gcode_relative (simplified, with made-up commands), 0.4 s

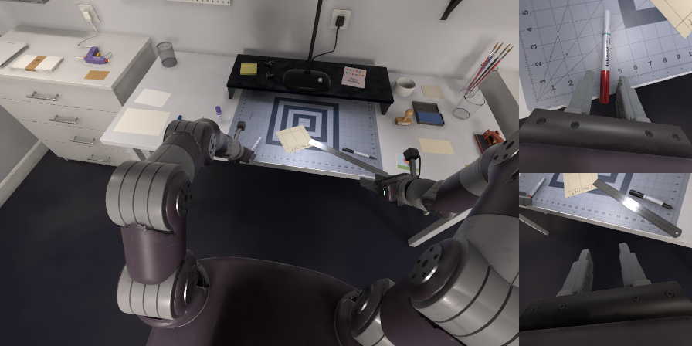R 450 -250 170, 61 36 -71, 46 -89 -5, 40. L 596 158 20, 54 -23 -81, -40 -92 0, 34. Camera 12 11 786, 55 9 -83, 17 -99 0

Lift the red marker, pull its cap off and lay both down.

T1 G91 G1 X4.1 Y3.8 Z-0.9 A-0.4 B0.0 C1.5 S40.4
T2 G91 G1 X-0.6 Y0.5 Z-0.5 A0.0 B0.0 C0.0 S0.0
